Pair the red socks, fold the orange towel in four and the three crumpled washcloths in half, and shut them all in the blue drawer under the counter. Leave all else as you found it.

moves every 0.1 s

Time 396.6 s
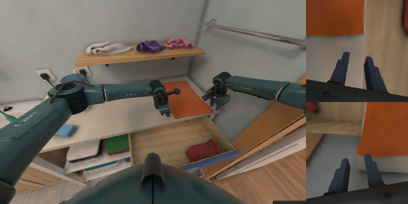C543 R597622363527596508451506587027e608548292 L524621349536592516510513401028e436559310 E500543

R504509518506515495500 L531513516494491490500
R504508517506513496500 L529513514495493492500
R504508514505511497500 L525512512495494493500
R502506511504508498500 L519509509497495494500
R501505508503506498500 L514506507498496496500
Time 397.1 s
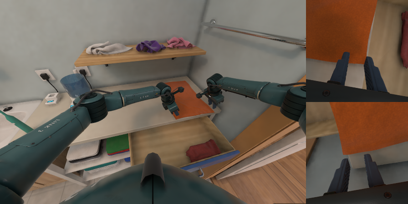C543 R599626371535593509472501596027e600552298 L537627356547587513524501403028e449567308 E500543

L507503504499498498500
R500501501
hold
hold
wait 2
R501499500
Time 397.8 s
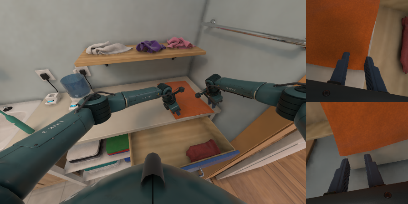C543 R599627372536593510475500597027e599553298 L539628357548587513525500403028e452567307 E500543

hold
hold
hold
R500504501 L500504500
R500508501 L500507500
R500511500 L500509500
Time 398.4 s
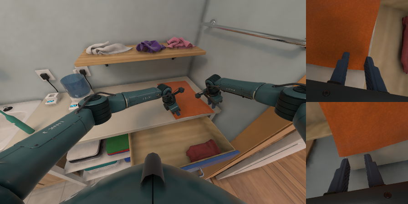C543 R599628372536593510475500597027e599553299 L539629357548587513525500403028e452568307 E500543

R501510500 L500509501
R501510500 L500510500
R500509501 L500509500
hold
hold
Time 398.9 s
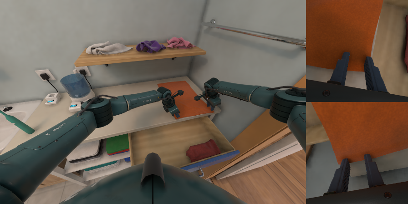C543 R600633372536593510475500597027e597556299 L539633357548587513525500403028e453570306 E500543

R500500500
hold
L500501500
R500502500 L500502500
R500503500 L500503500
R500504500 L500503500
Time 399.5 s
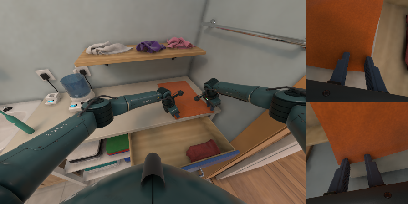C543 R600633372536593510475500597027e597556299 L539634357548587513525500403028e453571306 E500543

R500504499 L500504500
R500504499 L500504500
R500504500 L500504500
R500504500 L500504500
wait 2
L500504500
hold
R500505500
hold
